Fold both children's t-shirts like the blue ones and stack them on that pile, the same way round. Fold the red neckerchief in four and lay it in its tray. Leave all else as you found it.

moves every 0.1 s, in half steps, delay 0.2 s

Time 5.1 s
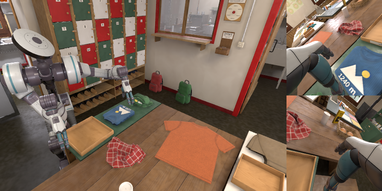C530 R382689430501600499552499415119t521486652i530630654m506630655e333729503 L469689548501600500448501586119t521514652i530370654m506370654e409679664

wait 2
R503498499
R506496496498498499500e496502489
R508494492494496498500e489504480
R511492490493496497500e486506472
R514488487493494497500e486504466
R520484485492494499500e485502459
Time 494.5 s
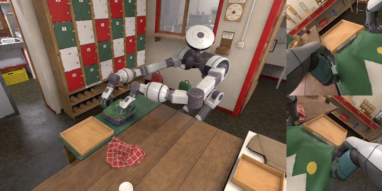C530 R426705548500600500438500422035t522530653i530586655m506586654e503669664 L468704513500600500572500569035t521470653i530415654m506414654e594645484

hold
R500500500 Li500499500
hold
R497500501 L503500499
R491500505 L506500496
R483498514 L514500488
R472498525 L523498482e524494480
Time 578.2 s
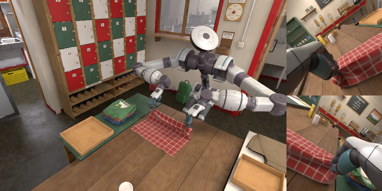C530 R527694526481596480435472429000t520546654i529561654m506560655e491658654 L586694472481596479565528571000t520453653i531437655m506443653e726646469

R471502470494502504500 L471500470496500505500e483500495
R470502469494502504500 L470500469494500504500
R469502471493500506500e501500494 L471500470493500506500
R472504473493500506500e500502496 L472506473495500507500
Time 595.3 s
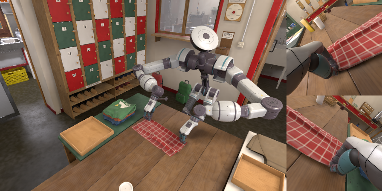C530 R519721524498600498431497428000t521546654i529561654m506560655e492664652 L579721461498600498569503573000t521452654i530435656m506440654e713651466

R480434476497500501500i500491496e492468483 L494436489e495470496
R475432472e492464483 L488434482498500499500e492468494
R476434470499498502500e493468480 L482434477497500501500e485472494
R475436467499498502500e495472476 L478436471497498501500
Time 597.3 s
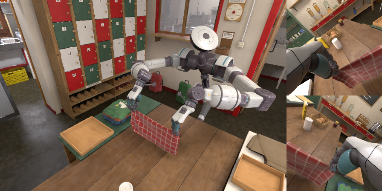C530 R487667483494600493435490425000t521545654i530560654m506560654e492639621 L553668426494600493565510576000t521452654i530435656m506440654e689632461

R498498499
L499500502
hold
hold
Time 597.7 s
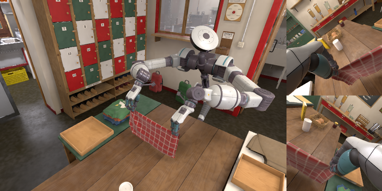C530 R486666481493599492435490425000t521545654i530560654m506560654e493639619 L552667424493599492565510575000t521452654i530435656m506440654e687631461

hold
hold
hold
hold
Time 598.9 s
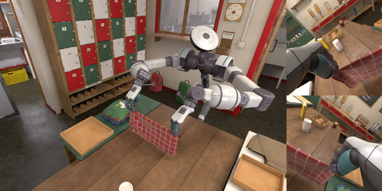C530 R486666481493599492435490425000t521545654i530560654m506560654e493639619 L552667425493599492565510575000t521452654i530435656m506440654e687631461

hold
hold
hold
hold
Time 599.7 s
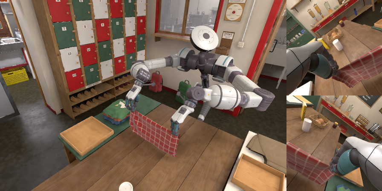C530 R486666481493599492435490425000t521545654i530560654m506560654e493639619 L552667425493599492565510575000t521452654i530435656m506440654e687631461

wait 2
R505500504 L505500504
R510500511 L510500513
R520500524 L520500524
R529500534500498500500 L531500535
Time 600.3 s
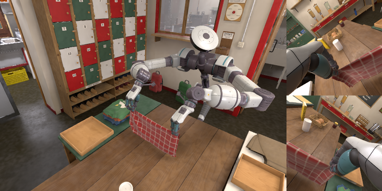C530 R486666481493599492435490425000t521545654i530560654m506560654e493639619 L552667425493599492565510575000t521452654i530435656m506440654e687631461

R537502544 L538500543
R542502549 L542502549e542494503
R544504549 L544502549
R541504550e492498538 L543500551
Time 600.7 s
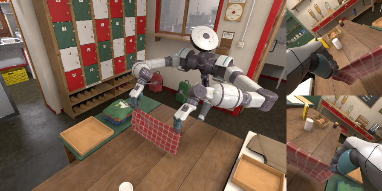C530 R491666487493599492435489424000t521545654i530560654m506560654e491640625 L557667430493599492565511575000t521452654i530435656m506440654e694632462

R543504551e492496538 L543502551
R543502551e494496534 L543502551
R543502551 L543502551
R542502549 L544500549
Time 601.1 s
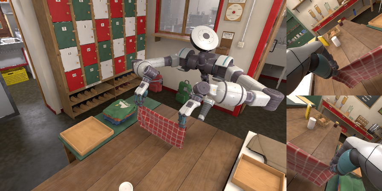C530 R501667499493599491436489424000t521545654i530560654m506560654e490640633 L567667442493599491565511575000t521452654i530435656m506440654e703632463

R537504544 L539502545
R534502538 L534502538e530492506
R523502527 L523502527
R515502515 L514500517
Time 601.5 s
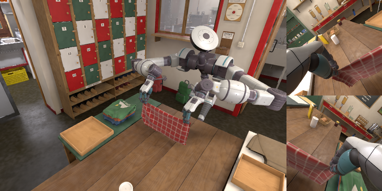C530 R510668509493599491436489424000t521545654i530560654m506560654e489641640 L576668453493599491565511575000t521452654i530435656m506440654e712632464

R506502507 L506502507
hold
R500500500
hold
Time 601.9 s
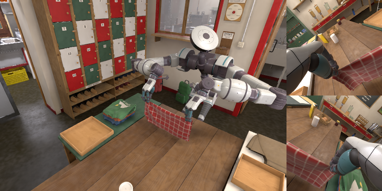C530 R514668514493599492436489424000t521545654i530560654m506560654e489642643 L580668457493599492565511575000t521452654i530435656m506440654e715631465

hold
R497502497 L499500497500498500500
R494506493 L494504493
R487512484 L487512486
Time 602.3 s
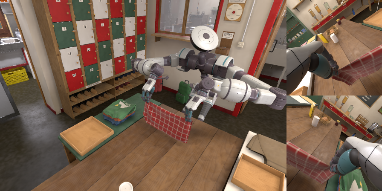C530 R514668514493599492436490424000t521545654i530560654m506560654e489641643 L580668457493599492565510575000t521452654i530435656m506440654e715631465

R481520474e501502487 L478520475501500498500
R473526467 L471526466
R466530462501500498500 L469532461
R465534459 L468534458502500501500
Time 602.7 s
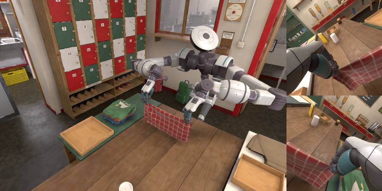C530 R511670510494599492436490424000t521545654i530560654m506560654e489642641 L577670454494600492564510576000t521452654i530435656m506440654e712632464

R466534457500500500500 L465534459503500499500e467508495
R465534459500500500500 L465534459
R466534462 L465536461500500500500
R466538462501500498500e506508472 L466538462500500500500
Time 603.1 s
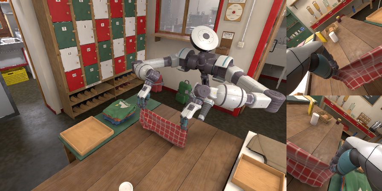C530 R504677502495600493435491424000t521545654i530560654m506560654e490645636 L571677446495600494564508576000t521452654i530435656m506440654e706635463

R467538460 L466538462500500500500
R467536460500500500500 L469538461500500500500
R466538462500500500500 L467536460500500500500e466510498
R466536462500500500500 L467536460e466506498
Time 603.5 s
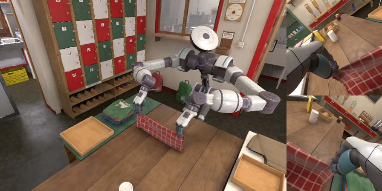C530 R497685493496600495436493424000t521545654i530560654m506560654e491647630 L563685437496600495564506576000t521452654i530435656m506440654e698638462

R466536462500500500500 L466536462500500500500
R466540462501500498500 L468540462503500499500
R466540462 L466538462
R466538462500500500500 L467538460500500500500
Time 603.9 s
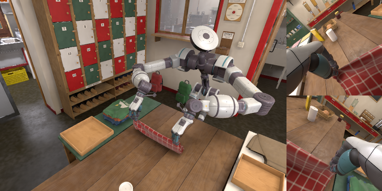C530 R490693485497600496436495424000t521545654i530560654m506560654e493650623 L556693429497600496564505576000t521452654i530435656m506440654e691640462

R468538462502500501500 L466538462500500500500
R469538461e515506461 L466538462
R467538460500500500500 L466540462501500498500
R465536461 L466538462e452510505
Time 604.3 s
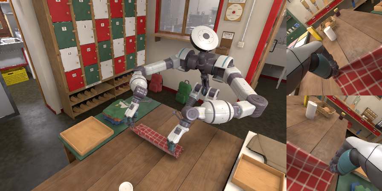C530 R484700478498600497436496424000t521545654i530560654m506560654e496654615 L550700421498600497565503576000t521452654i530436656m506440654e682644462

R465534461501500498500 L466536462500500500500e454510506
R465534459 L467532460500500500500e449514508
R468530458 L465532459e443516510
R466530457500502500500 L464530458500500500500e442512512
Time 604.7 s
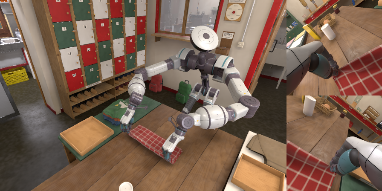C530 R476709469499600499436498424000t521545654i530560654m506560654e500655606 L542709412499600499565501576000t521452654i530436656m506440654e671647463

R464530458 L464530458e437514514
R465528459500500500500 L465526459e439510515
R470522463 L470524463
R477516473 L477516473
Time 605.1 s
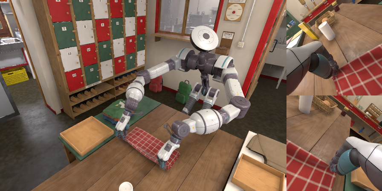C530 R469714461500600500435500424000t521545654i530560654m506560654e506657594 L536715405500600500565500576000t521452654i530436655m506440654e658650466

R484510482 L484510482500498500500
R491504490 L491502490
L497500497
hold
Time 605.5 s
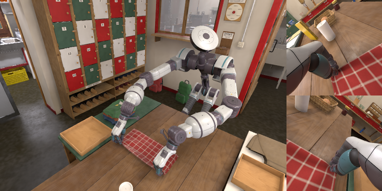C530 R463719454500600500435500424000t521545654i530560654m506560654e512657585 L530719397500600501564499577000t521452654i530436655m506440654e648652469

L500500500
hold
hold
hold
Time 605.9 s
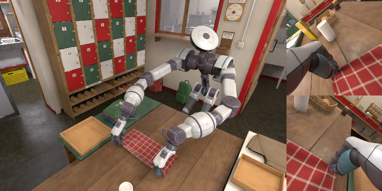C530 R463719453500600499435499424000t521545654i530560654m506560654e513657584 L529719397500600500564500577000t521452654i530436655m506440654e648652470

hold
R499500497t502514495i499496498m500500499 L499500497t502486496i499508497m500501499
R497502497t501501498i500509502m500511501 L497500497t501500498i499493501m500490500
R496502494t501489499i500521501m500520501 L495500496t500514499i499483500m500479501
R493500495t501486500i500523502m500525502 L494500493t500519499i500481499m500477500
R492498492t500485500i500520500m500515500 L492500492t500518500i500484499m500485500
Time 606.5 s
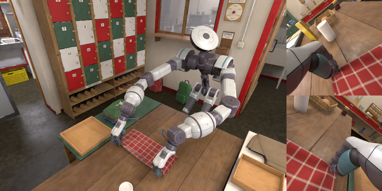C530 R463719453500600499435499424000t520544653i530562655m506565654e513657584 L529719396500600500564500577000t521451653i530433656m506435654e647652470

R493496491t500492500i500511499m500508500 L493498491t500509500i500492499m500493500
R493498491i500504499m500502499 L493498491
R494496493 L494496493
R493488495 L495488496m500499500
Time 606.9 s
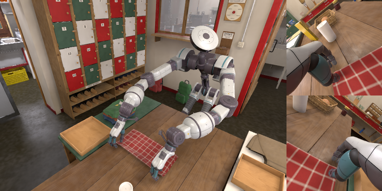C530 R461719451500600499435499424034t521530653i530585655m506585655e515656581 L528719395500600500564500577034t521470653i530415655m506415655e644652471

R495478496t500501500 L497478497t500499500
R499462497 L499462497
R501456498 L500456500
R500468500 L500468500
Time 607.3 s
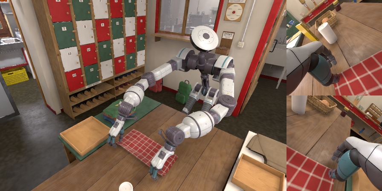C530 R460716450500600499435499424035t521530653i530585655m506586654e516655579 L527716394500600500564500577035t521470653i530414654m506414655e642651472

hold
hold
L498500499
hold
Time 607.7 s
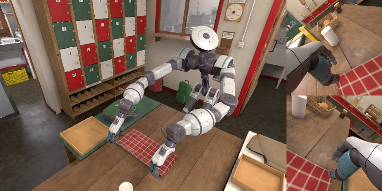C530 R460710450500600499435499424035t521531653i530585655m506586654e515652579 L527711394500600500564500577035t521470653i530414654m506414655e643648471

hold
R502496501
L500498500
hold
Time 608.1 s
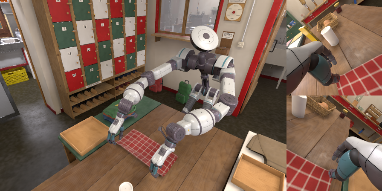C530 R460710450500600499435499424035t521531653i530585655m506586654e515652579 L527710394500600500564500577035t521470653i530414654m506414655e643648471

hold
hold
R503492503 L502492505
R509480510 L506482511
R515460522499500502500e468484539 L515462522497502501500e543478481
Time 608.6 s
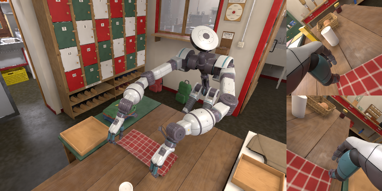C530 R460710450500600499435499424035t521531653i530585655m506586654e515652579 L527710394500600500564500577035t521470653i530414654m506414655e643648471

R524444530e458478552 L521446531497502503500e558472477
R531430539497500501500e453478563 L528432540e567470476
R537426544497500501500e456480566 L531428548499500502500e568472479
R538426549497500501500e461478566 L532428551498500504500e570470480
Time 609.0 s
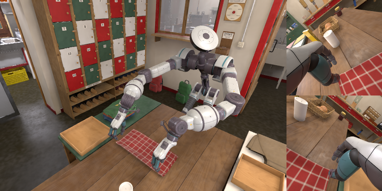C530 R464701455498600499435498424034t521531653i530585655m506586654e509649587 L530701399499600498565502576035t521469653i530414654m506414655e651644467

R539432552497500501500e464478563 L536434553497502503500
R542440555 L538440553
R544444556500500500500 L539446556500502500500
R545446557500502500500 L540448559
